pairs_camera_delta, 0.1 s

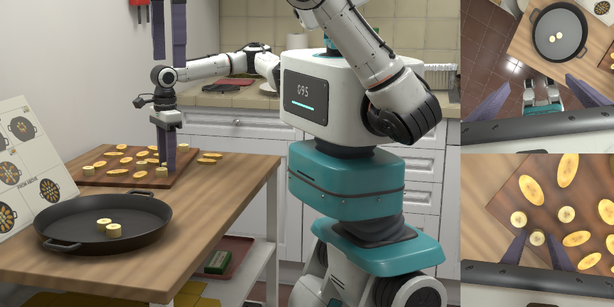R -184 33 1888, 1 97 26, -48 -22 85, 48. L -122 -190 1288, 1 97 26, -37 -24 90, 128. Base. Camera 556, -1 -97 -26

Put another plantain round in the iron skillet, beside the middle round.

R: position x=+0 y=+0 z=+0 rotation rx=+0.0 ry=+0.0 rz=+0.1 grip=-19 | L: position x=+0 y=+0 z=+0 | base forward=+0 left=+0 turn_left=+0.0
